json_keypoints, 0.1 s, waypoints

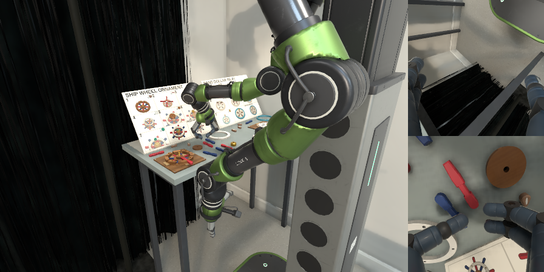R 509 -89 831, 15 0 -99, 47 88 7, 17, tips 0 -18 129, 12 17 131, -12 17 131. L 177 138 708, 34 -60 -72, -17 71 -68, 126, tips 0 75 145, 12 -74 147, -12 -74 147. Base. Camera -269 586 1225, 71 -62 -35, -67 -74 -4
{"right": {"points": [491.2, -88.9, 950.0, 500.5, -105.3, 830.0, 517.9, -72.5, 832.6], "thumb": [0.0, -17.6, 129.0], "index": [11.5, 16.7, 130.8], "middle": [-11.5, 16.5, 130.6]}, "left": {"points": [136.4, 210.3, 794.9, 164.6, 190.1, 658.8, 190.1, 85.9, 758.0], "thumb": [0.0, 75.2, 145.4], "index": [11.5, -74.1, 146.5], "middle": [-11.5, -74.1, 146.5]}, "base": [0.0, 0.0, 0.000]}

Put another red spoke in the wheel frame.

{"right": {"points": [491.1, -89.7, 948.2, 500.2, -106.7, 828.3, 517.8, -73.7, 830.8], "thumb": [0.0, -17.7, 129.0], "index": [11.5, 17.0, 130.9], "middle": [-11.5, 16.7, 130.5]}, "left": {"points": [135.4, 209.7, 795.0, 164.2, 189.8, 658.9, 190.0, 85.6, 758.0]}, "base": [-0.3, -0.2, 0.000]}
